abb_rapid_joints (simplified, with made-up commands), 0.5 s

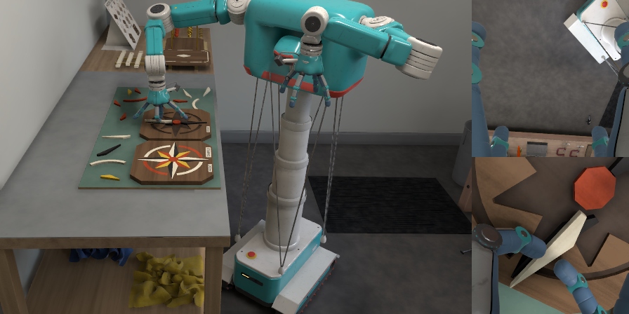R joints 47 70 -65 104 78 -72 10, 405 -364 36, -3 4 -100, 83 55 0, 15, tips 0 -14 111, 96 0 108, 0 14 111, -95 0 110. L joints 79 58 -54 113 -81 103 -18, 405 207 293, 0 0 -100, 0 -100 0, 126, tips 0 73 123, 73 0 123, 0 -73 123, -73 0 123. Torso joints 540. Base. Camera 1548 732 793, -73 -47 -50, -57 82 5
T_ROB_R: MoveAbsJ [46.7,70.2,-65.3,104.2,78.3,-71.7,10.0], v10, fine, tool0;
T_ROB_R: g_MoveTo 14.9;
T_ROB_R: Set_thumb [0.0,-14.3,111.3];
T_ROB_R: Set_index [96.0,0.0,108.4];
T_ROB_R: Set_middle [0.0,14.0,111.1];
T_ROB_R: Set_ring [-94.6,0.0,110.0];
T_ROB_L: MoveAbsJ [79.0,58.0,-54.3,112.7,-81.1,103.0,-17.7], v10, fine, tool0;
T_ROB_L: g_MoveTo 126.1;
T_ROB_L: Set_thumb [0.0,72.7,123.1];
T_ROB_L: Set_index [72.8,0.0,123.1];
T_ROB_L: Set_middle [0.0,-72.8,123.1];
T_ROB_L: Set_ring [-72.8,0.0,123.1];
Set_torso [540.3];
Set_base [0.0,0.0,0.0];

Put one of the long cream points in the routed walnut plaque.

T_ROB_R: MoveAbsJ [46.4,69.8,-65.5,103.8,77.8,-71.4,10.0], v10, fine, tool0;
T_ROB_R: g_MoveTo 5.2;
T_ROB_R: Set_thumb [0.0,-9.3,111.3];
T_ROB_R: Set_index [96.1,0.0,108.3];
T_ROB_R: Set_middle [0.0,9.0,111.1];
T_ROB_R: Set_ring [-97.2,0.0,107.5];
Set_base [0.1,0.0,0.0];
